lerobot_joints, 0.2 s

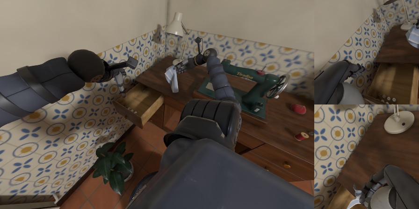R joints -24 53 64 82 83 -75 53, 377 -682 953, 66 60 -45, 42 -79 -44, 0, tips 15 40 124, 20 55 126, 4 54 126, -12 48 122, -27 49 109. L joints 101 -9 -87 89 62 -59 65, 431 -283 1048, 5 -22 -97, -68 70 -20, 96, tips 15 12 123, 21 -106 124, 4 -106 125, -13 -107 122, -28 -104 102. Torso joints 640. Camera 95 -63 1347, 37 -53 -76, -82 -58 0
{"right_j1.pos": -24.5, "right_j2.pos": 52.6, "right_j3.pos": 64.3, "right_j4.pos": 82.0, "right_j5.pos": 83.3, "right_j6.pos": -74.7, "right_j7.pos": 53.0, "right_grip.pos": 0, "right_thumb_x.pos": 15.1, "right_thumb_y.pos": 39.6, "right_thumb_z.pos": 123.8, "right_index_x.pos": 20.5, "right_index_y.pos": 54.8, "right_index_z.pos": 125.8, "right_middle_x.pos": 4.4, "right_middle_y.pos": 53.5, "right_middle_z.pos": 125.6, "right_ring_x.pos": -12.4, "right_ring_y.pos": 47.9, "right_ring_z.pos": 122.0, "right_little_x.pos": -27.3, "right_little_y.pos": 49.2, "right_little_z.pos": 109.4, "left_j1.pos": 100.9, "left_j2.pos": -9.0, "left_j3.pos": -86.7, "left_j4.pos": 89.0, "left_j5.pos": 62.1, "left_j6.pos": -59.4, "left_j7.pos": 64.6, "left_grip.pos": 100, "left_thumb_x.pos": 15.1, "left_thumb_y.pos": 12.0, "left_thumb_z.pos": 123.1, "left_index_x.pos": 21.1, "left_index_y.pos": -105.7, "left_index_z.pos": 124.2, "left_middle_x.pos": 4.0, "left_middle_y.pos": -106.3, "left_middle_z.pos": 125.3, "left_ring_x.pos": -12.5, "left_ring_y.pos": -106.8, "left_ring_z.pos": 121.6, "left_little_x.pos": -28.2, "left_little_y.pos": -104.4, "left_little_z.pos": 102.2, "t1.pos": 639.6}

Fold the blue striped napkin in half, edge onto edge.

{"right_j1.pos": -23.7, "right_j2.pos": 51.9, "right_j3.pos": 61.5, "right_j4.pos": 79.2, "right_j5.pos": 80.0, "right_j6.pos": -70.9, "right_j7.pos": 52.5, "right_grip.pos": 0, "right_thumb_x.pos": 17.2, "right_thumb_y.pos": 58.3, "right_thumb_z.pos": 115.9, "right_index_x.pos": 19.6, "right_index_y.pos": 42.6, "right_index_z.pos": 120.7, "right_middle_x.pos": 4.7, "right_middle_y.pos": 47.6, "right_middle_z.pos": 122.7, "right_ring_x.pos": -12.4, "right_ring_y.pos": 47.8, "right_ring_z.pos": 122.0, "right_little_x.pos": -27.4, "right_little_y.pos": 49.2, "right_little_z.pos": 109.4, "left_j1.pos": 101.0, "left_j2.pos": -9.0, "left_j3.pos": -86.7, "left_j4.pos": 89.0, "left_j5.pos": 62.1, "left_j6.pos": -59.4, "left_j7.pos": 64.6, "left_grip.pos": 100, "left_thumb_x.pos": 15.1, "left_thumb_y.pos": 12.0, "left_thumb_z.pos": 123.1, "left_index_x.pos": 21.1, "left_index_y.pos": -105.7, "left_index_z.pos": 124.2, "left_middle_x.pos": 4.0, "left_middle_y.pos": -106.3, "left_middle_z.pos": 125.3, "left_ring_x.pos": -12.5, "left_ring_y.pos": -106.8, "left_ring_z.pos": 121.6, "left_little_x.pos": -28.2, "left_little_y.pos": -104.4, "left_little_z.pos": 102.2, "t1.pos": 639.7}
